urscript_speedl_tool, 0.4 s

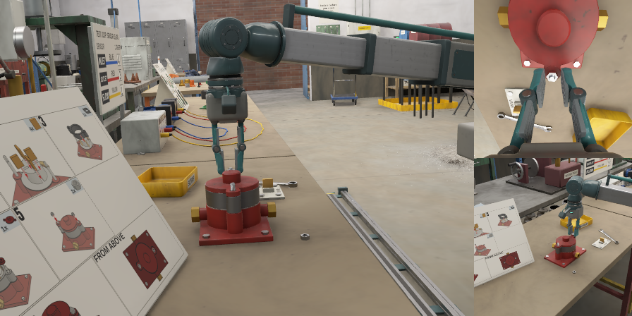R -24 202 954, 0 100 0, -99 0 -11, 21. Base. Camera 302, -1 20 98, 100 5 0

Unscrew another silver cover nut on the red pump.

speedl(in_tool([0.000, 0.000, 0.000, 0.00, -0.01, 0.85]), a=5)
rq_move(238)
set_base([0.000, 0.000, 0.000])
